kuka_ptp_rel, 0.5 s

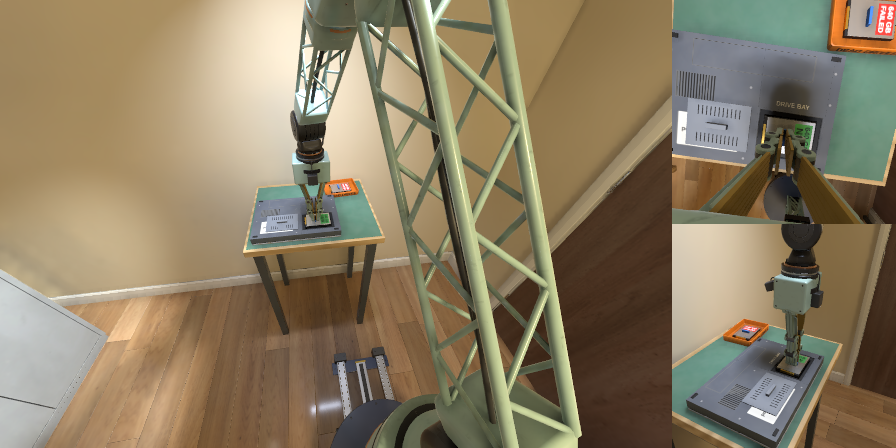R joints -14 34 106 0 40 14, 743 185 66, 0 0 -100, 1 -100 0, 5. Torso joints 41. Camera 63 198 628, 73 -10 -67, -14 -99 0

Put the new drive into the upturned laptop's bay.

PTP_REL {A1 0.02, A2 0.70, A3 0.40, A4 0.00, A5 -1.09, A6 -0.02}
GRIP(0.0)
